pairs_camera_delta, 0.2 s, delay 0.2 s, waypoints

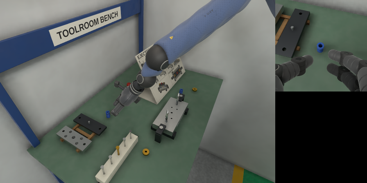R -106 83 813, -53 51 67, 35 -59 73, 28, tips 0 -27 175, 15 23 177, -15 23 177. Base. Camera 655, -1 -78 -63

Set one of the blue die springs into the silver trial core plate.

position x=-39 y=+24 z=+30 rotation rx=-0.1 ry=+0.2 rz=+0.9 grip=+6 thumb thumb_x=+0 thumb_y=-2 thumb_z=+2 index index_x=+0 index_y=+4 index_z=+2 middle middle_x=+0 middle_y=+4 middle_z=+2 | base forward=+0 left=+0 turn_left=+0.0
